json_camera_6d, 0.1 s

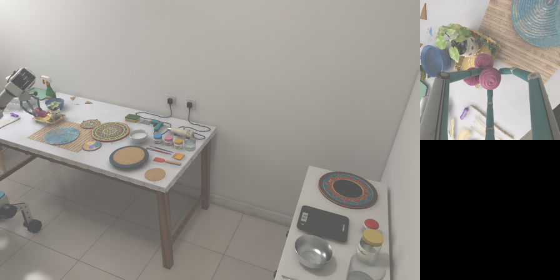R -1213 -190 2372, 9 63 77, -43 72 -54, 49, tips 0 -31 199, 27 16 199, -27 15 200. Base. Camera 1160, 1 -85 -52
{"arm": {"position": [-1.213, -0.190, 2.372], "rotation": [0.901, 0.282, -0.330, -0.425, 0.725, -0.542], "gripper": 0.049, "thumb": [0.000, -0.031, 0.199], "index": [0.027, 0.016, 0.199], "middle": [-0.027, 0.015, 0.200]}, "base": [0.000, 0.000, 0.000]}

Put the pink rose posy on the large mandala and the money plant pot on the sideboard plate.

{"arm": {"position": [-1.218, -0.190, 2.335], "rotation": [0.901, 0.281, -0.330, -0.425, 0.723, -0.545], "gripper": 0.034, "thumb": [0.000, -0.028, 0.199], "index": [0.022, 0.012, 0.198], "middle": [-0.023, 0.013, 0.199]}, "base": [0.000, 0.000, 0.000]}
